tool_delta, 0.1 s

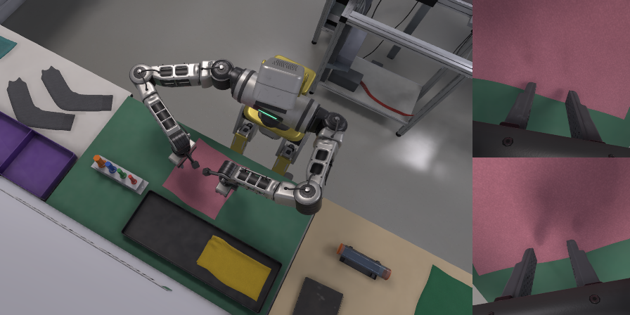R -157 1343 509, 0 100 1, -59 1 -80, 40. L 19 1344 395, 0 100 0, 49 0 87, 40. Base. Camera 1382, 4 93 37, 100 -4 0

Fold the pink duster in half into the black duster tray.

R501501518500500500500 L501499518500500498500 B500500500
